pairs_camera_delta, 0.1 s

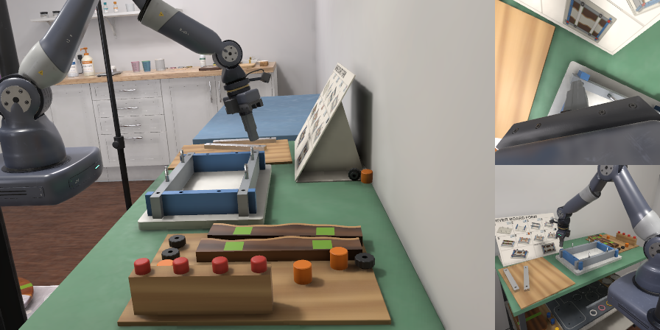R 16 -78 1211, 30 92 23, 56 2 -83, 0. Base. Camera 379, -7 -96 -28

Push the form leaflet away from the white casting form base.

position x=+25 y=-5 z=-25 rotation rx=+2.3 ry=+8.9 rz=-0.5 | base forward=+0 left=+0 turn_left=+0.0
